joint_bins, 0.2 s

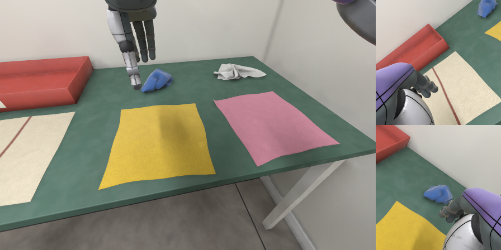R joints 148 19 -80 102 77 -98 80, 517 24 233, 0 0 -100, 100 0 0, 96, tips 15 -12 123, 21 106 124, 4 106 125, -13 107 122. L joints -15 74 98 128 96 -98 23, 344 401 210, 0 0 -100, -100 0 0, 96, tips 15 12 123, 21 -106 124, 4 -106 125, -13 -107 122. Torso joints 269. Base. Head -10 42. Camera 209 -15 357, 73 -13 -67, -17 -98 0

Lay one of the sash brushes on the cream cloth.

128 129 128 128 128 128 128 255 128 128 128 128 128 128 128 128 128 128 128 128 128 128 128 128 128 128 129 255 128 128 128 128 128 128 128 128 128 128 128 128 128 128 154 128 128 128
